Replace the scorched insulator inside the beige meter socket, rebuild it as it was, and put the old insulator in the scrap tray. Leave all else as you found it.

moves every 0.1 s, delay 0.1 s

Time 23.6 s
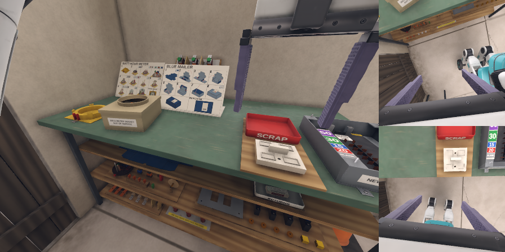C527 R540526306500600500587500450128e555482236 L398528300500600500587500450128e468475278 E530528

hold
R500498500 L500498500
R500494500e500494500 L500494500e500494500
R500489500e500487500 L500489500e500487500
R500483500e501481500 L500483500e500482500
R500478500e500480500 L500478500e500480500
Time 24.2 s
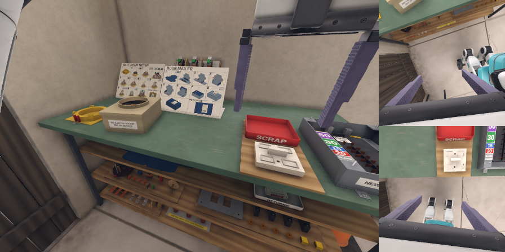C527 R540526306500600500587500450128e555482236 L398528300500600500587500450128e468475278 E530528

R500474500e498481502 L500474500e499479500
R500475500e498481502 L500475500e499479500
R500479500e500480501 L500479500e499479500
R500480500e500480500 L500481500e500480500
R500482500e500480500 L500482500e500480500
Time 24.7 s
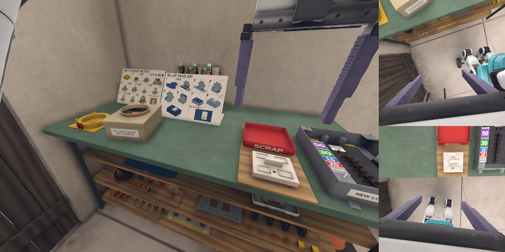C527 R540525306500600500587500450128e554482237 L398526300500600500587500450128e468475278 E530528

R500481500e500480500 L500481500e500480500
R500479500e500480500 L500479500e500480500
R500480500e501480500 L500480500e500480500
R500482500e501480500 L500481500e500480500
R500481500e500480500 L500481500e500480500
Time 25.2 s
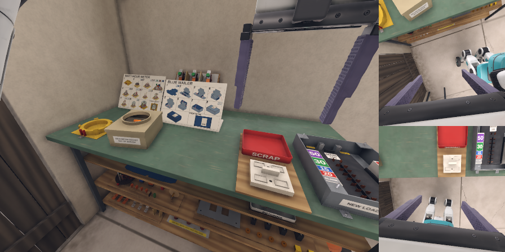C527 R540525306500600500587500450128e555482237 L398526300500600500587500450128e468475278 E530528

R500480500e500480500 L500481500e500480500
R500480500e500480500 L500480500e500480500
R500480500e500480500 L500480500e500480500
R500481500e500480500 L500480500e500480500
R500481500e500480500 L500481500e500480500
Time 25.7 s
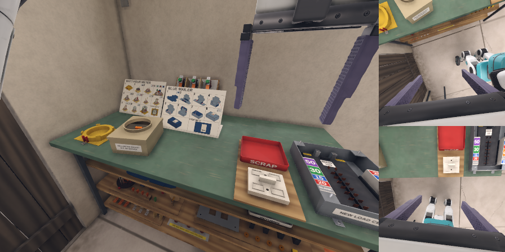C527 R540525306500600500587500450128e555482237 L398526300500600500587500450128e468475278 E530528

R500482500e501479499 L500483500e501481501
R500487500e502479498 L500487500e502482501
R500493500e501487498 L500493500e501489500
hold
hold
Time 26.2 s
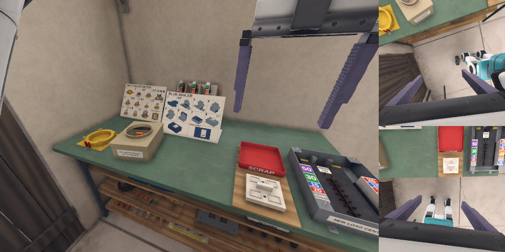C527 R540527306500600500587500450128e555482236 L398528300500600500587500450128e468475278 E530528

hold
R500500500
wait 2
R501503500499502500500
R501508499498504500500
R501514499497507499500e506504505
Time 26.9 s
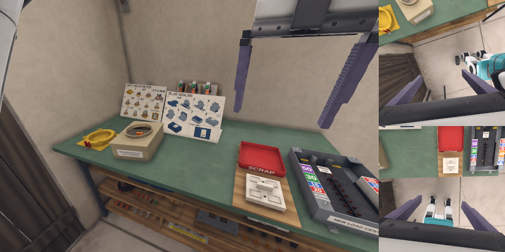C527 R540528306500600499586500449128e555482236 L398528300500600500587500450128e468475278 E530528

R502519498496510498500e509507508
R503524497495512498500e510508509
R502528497494514498500e512511510
R502530496494516497500e513513512
R501533495494518496500e514515512
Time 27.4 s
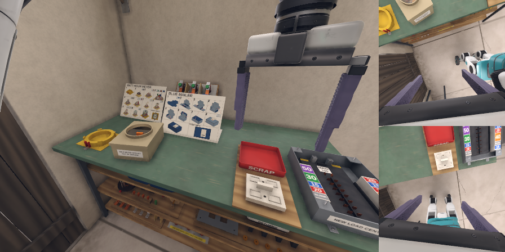C527 R541540304502599489572491431128e561488241 L398528300500600500587500450128e468475278 E530528

R499535494495519495500e516517513
R498535494496519494500e517519513
R497535493497520494500e517521513
R496534494499521494500e518522512
R495532495501521494500e518524511
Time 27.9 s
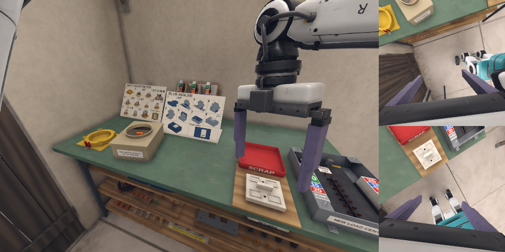C527 R540560301507598480541479411128e571498248 L398528300500600500587500450128e468475278 E530528

R493530495502521494500e517525510
R492527497504521495500e516526509
R491524498505521496500e516526508
R491520499506521498500e515526507
R490517501507520499500e514525505
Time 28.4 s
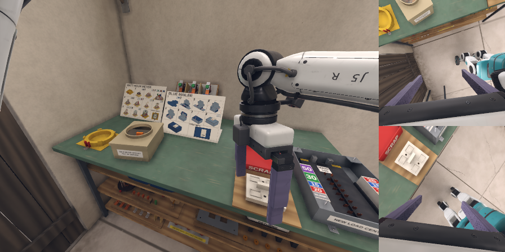C527 R536575299509598483501483401128e579513253 L398528300500600500587500450128e468475278 E530528

R490515502507519500500e512524504
R491512502507519501500e511522503
R492509503507517502500e510520502
R493506503506515502500e509519501
R494504503505513502500e506515501
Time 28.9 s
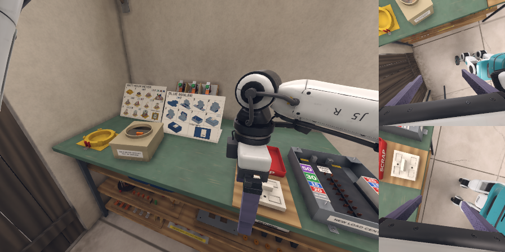C527 R531581300503600495467496406128e585524255 L398528300500600500587500450128e468475278 E530528

R495503503504510502500e505511500
R496502502503507502500e504508500
R498501501502505501500e502505500
hold
hold
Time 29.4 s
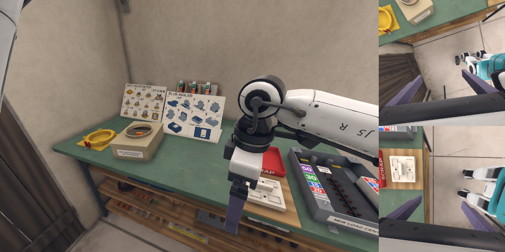C527 R529583302500600500453500412128e587528255 L398528300500600500587500450128e468475278 E530528

hold
hold
B500500501
B500500506
B500500515
B500500524
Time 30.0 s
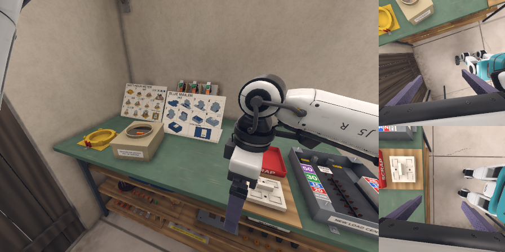C527 R529582302500600500453500412128e586528256 L398528300500600500587500450128e468475278 E530528

R499500500 B500500532
L499500499 B500500540
B500500547
B500500554
B500500560
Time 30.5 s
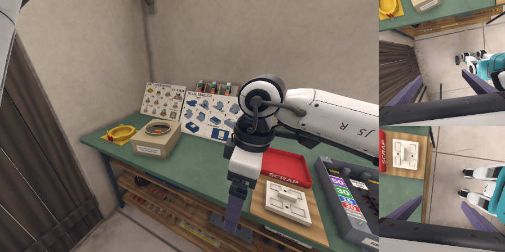C527 R529582302500600500453500412128e585528257 L398528300500600500587500450128e467475277 E530528

R499500501 B500500566
B500500571
B500500574
L499500499 B500500577
B500500580
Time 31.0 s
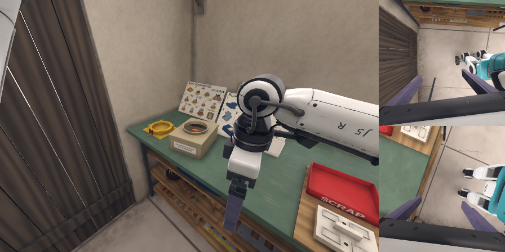C527 R529582302500600500453500412128e585528258 L398528300500600500587500450128e466475277 E530528

B500500581
B500500581
B500500580
B500500578
B500500576
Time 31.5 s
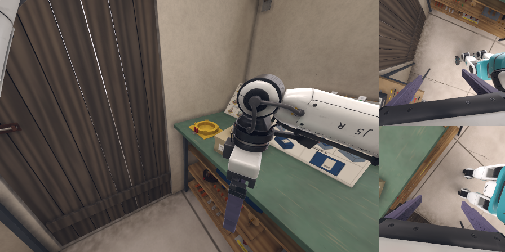C527 R529582302500600500453500412128e585528258 L398528300500600500587500450128e466475277 E530528

B500500572
B500500568
B500500563
B500500557
L501500501 B500500550
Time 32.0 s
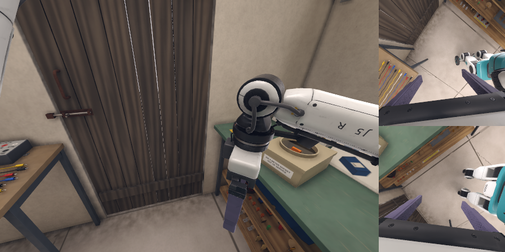C527 R529582302500600500453500412128e585528257 L398528300500600500587500450128e467475277 E530528

R501500499 B500500543
B500500535
B500500527
B500500519
B500500511
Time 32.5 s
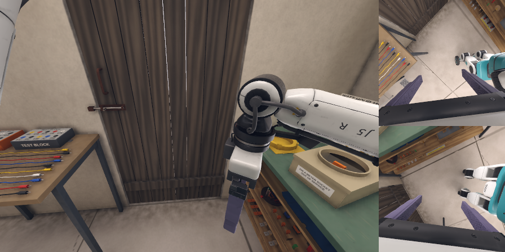C527 R529582302500600500453500412128e586528255 L398528300500600500587500450128e468475278 E530528

R501500500 L501500501 B502500503
B507500500
B515500500
B524500500
B533500500
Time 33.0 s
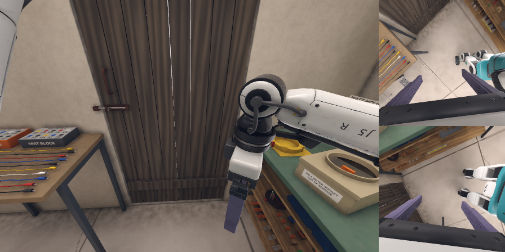C527 R529582302500600501453501412128e588528257 L398528300500600500587500450128e469475280 E530528

B541500500
B547500501
B553500501
B558500501
B562500500
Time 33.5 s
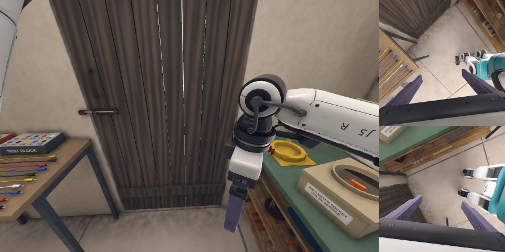C527 R529582302500600500453501412128e588528258 L398528300500600500587500450128e470475281 E530528

B565500500
B568500500
B569500501
B569500501
B567500501
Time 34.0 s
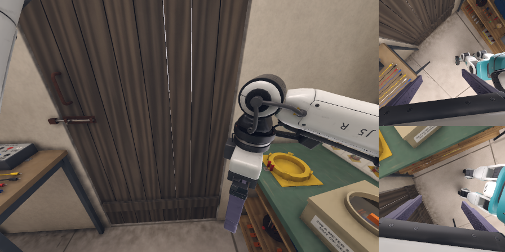C527 R529582301500600500453500412128e588528258 L398528300500600500587500450128e470475281 E530528

B565500500
B562500500
B558500501
B552500501
B546500500
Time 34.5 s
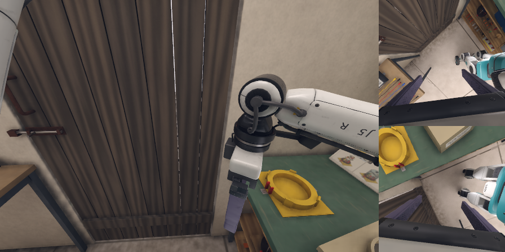C527 R529582301500600500453500412128e588528257 L398528300500600500587500450128e470475280 E530528

B539500500
B532500500
B524500500
R499500499500500500500 B515500500
B506500500
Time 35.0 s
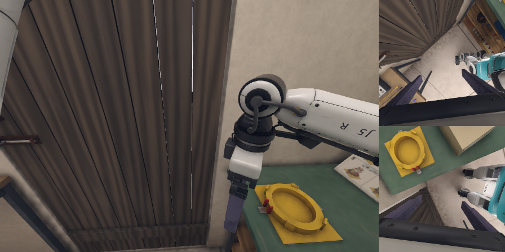C527 R529583301500600500453500412128e587528255 L398528300500600500587500450128e468475278 E530528

B501500496
R500499499 B500500487
B500500475
L502500501 B500500464
R501500500 B500500454
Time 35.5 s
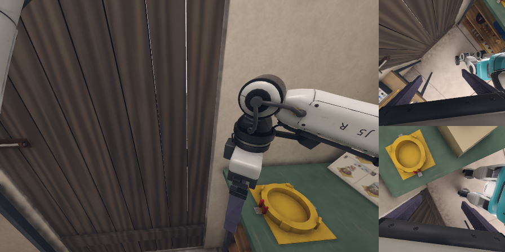C527 R529583301500600500453500412128e587528253 L398528300500600500587500450128e470475278 E530528

B500500445
R501500500 B501500438
L501500501 B501500432
B500500427
R500500499 B500500424
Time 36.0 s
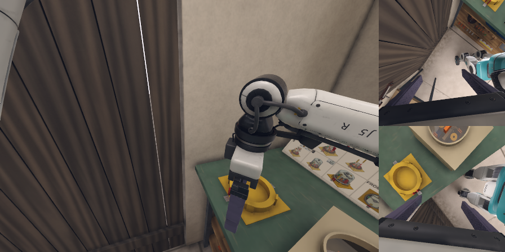C527 R529583301500600500453500412128e588528252 L398528300500600500587500450128e471476279 E530528

B500500423
B500500424
B500500426
B500500430
B500500435
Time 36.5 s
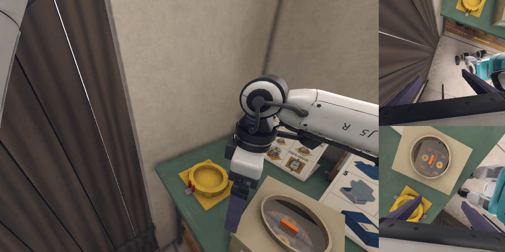C527 R529582301500600500453500412128e588528252 L398528300500600500587500450128e470476279 E530528

B500500443
B500500451
B500500461
R499500500 L499500499 B500500471
B500500482
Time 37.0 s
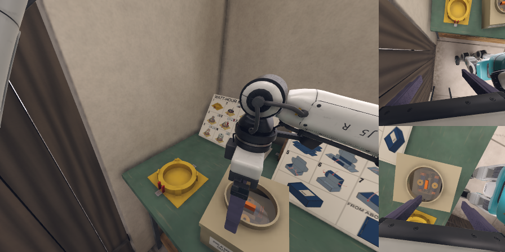C527 R529583301500600500453500412128e587528254 L398528300500600500587500450128e469476279 E530528

B500500492
R499500501 L499500500
hold
hold
hold
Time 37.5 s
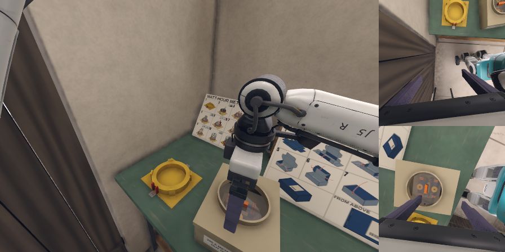C527 R529583302500600500453500412128e586528255 L398528300500600500587500450128e468475278 E530528

E498501
E483506
E454515
E420526
E391536
E374541
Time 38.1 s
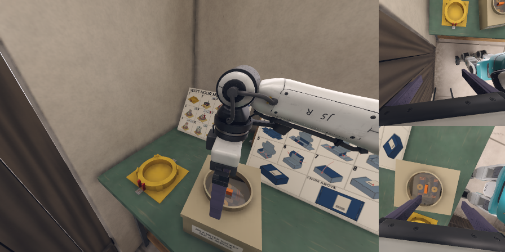C531 R511581307500600500474500404128e577526274 L384526277500600500596500471128e457473271 E517532

E372542
E387537
E416528
E451516
hold
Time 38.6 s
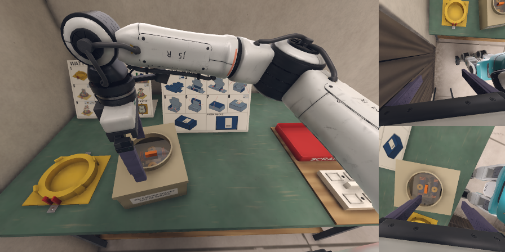C543 R462575300500600500533500406128e535521311 L374521204500600500595500530128e438468240 E483543

hold
hold
hold
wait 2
R503504502500501500460
R506508504500501500460
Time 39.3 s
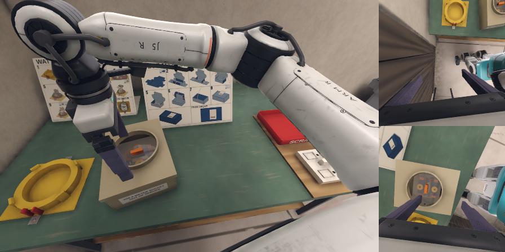C544 R458575299500600500537500407128e531521313 L375520198500600500594500535128e437468237 E480544

R506513504500501500460
R504516503500501500460
R501511501500501500460
R500504500500500500460
R500500500500500500474
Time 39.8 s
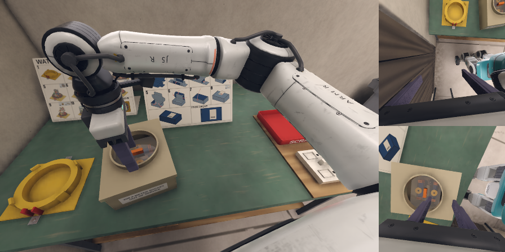C544 R460581300500600500535500406045e533524314 L375520198500600500594500535128e437468237 E480544

R500500500
hold
hold
R501507499
R502515499
R502520500
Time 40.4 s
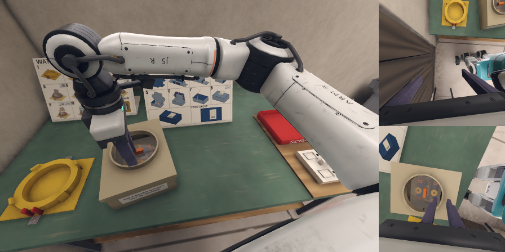C544 R461583300500600500535500406030e534525315 L375520198500600500594500535128e437468237 E480544

R501521500
R500519500
R500514499
R500509500
R500505501
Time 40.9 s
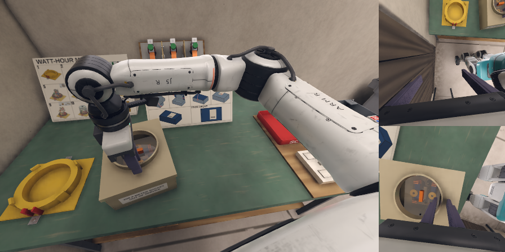C544 R461593300500600500535500406030e534530315 L375520198500600500594500535128e437468237 E480544

R500502500
hold
R500500500
hold
R500500500500500500470
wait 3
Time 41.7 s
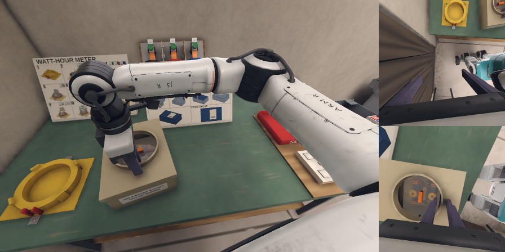C544 R461594300500600500535500406030e534530315 L375520198500600500594500535128e437468237 E480544

hold
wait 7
R500499500
R500493500
R500484500
R501474501
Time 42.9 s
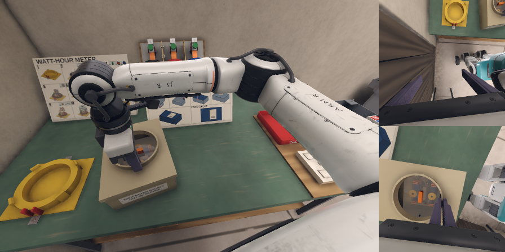C544 R461592300501600499535499406006e534529315 L375520198500600500594500535128e437468237 E480544

R506469501
R523471502502501501500
R542477502502503500500
R550484507503504501500
R552491508502503500500
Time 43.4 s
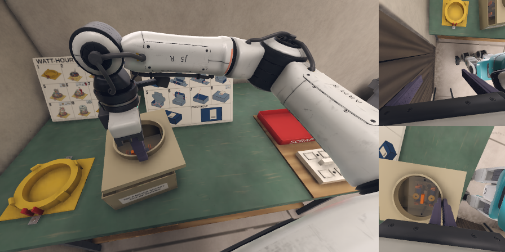C544 R473580301500600499533499406006e548524318 L375520198500600500594500535128e437468237 E480544

R552495509501503500500
R553497508501503500500
R554501508502503500500
R553503508502503500500
R553505508502503500500
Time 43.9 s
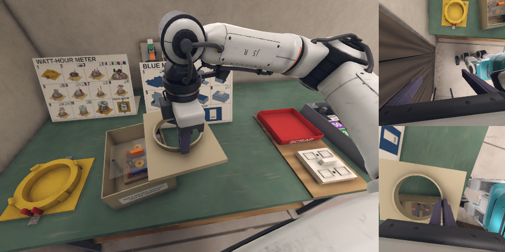C544 R502579306499600500528500404006e578527316 L375520198500600500594500535128e437468237 E480544

R553506508502503499500
R553508507502503499500e554505475
R552510507502503500500
R551511507502503500500
R550513508501503500500
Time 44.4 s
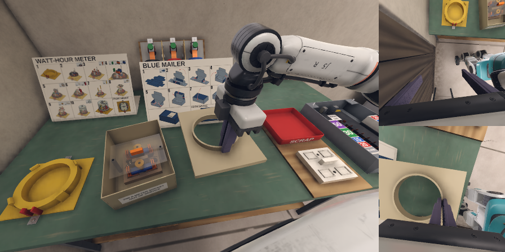C544 R531584309499600501522501403006e608531301 L375520198500600500594500535128e437468237 E480544

R549517507501503499500
R548520507502503499500
R545524507502503500500
R542528506502503500500
R535534505
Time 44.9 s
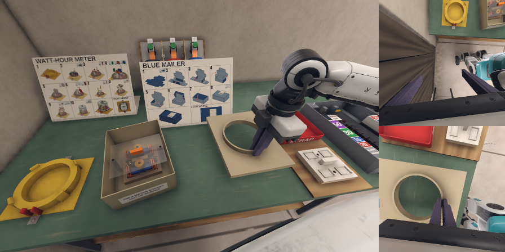C544 R557596313499600501518501402006e626535278 L375520198500600500594500535128e437468237 E480544

R526537504502502499500
R514530502
R505521501
R500514501
R499510500
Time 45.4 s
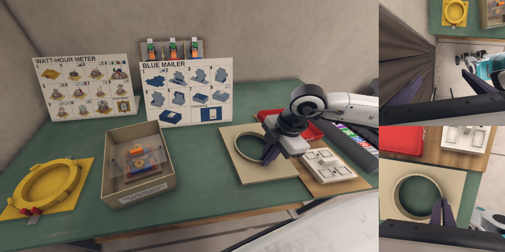C544 R567613314500600501515501401006e629536273 L375520198500600500594500535128e437468237 E480544

hold
R500500500
hold
hold
R500501500501500500524
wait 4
